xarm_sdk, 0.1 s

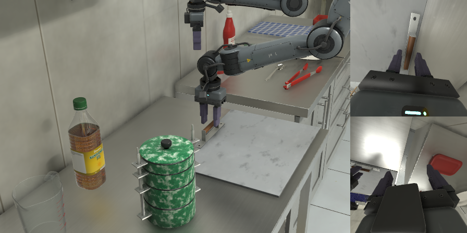R 523 -233 245, 0 0 -100, 0 -100 0, 94. L 481 75 67, 0 0 -100, 88 -47 0, 36. Base. Camera 509 1449 797, 6 -89 -46, -100 -5 -4
right.set_servo_cartesian([522.8, -232.8, 245.0, 180.0, 0.0, 0.0])
right.set_gripper_position(850)
left.set_servo_cartesian([480.6, 75.4, 67.1, 179.7, -0.1, 62.2])
left.set_gripper_position(325)
base.move(0.0, 0.0, 0.0)

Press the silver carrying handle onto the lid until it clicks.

right.set_servo_cartesian([523.2, -232.8, 245.2, 180.0, 0.0, 0.0])
left.set_servo_cartesian([480.7, 73.8, 51.2, 179.6, -0.1, 62.2])
base.move(0.0, 0.1, 0.0)
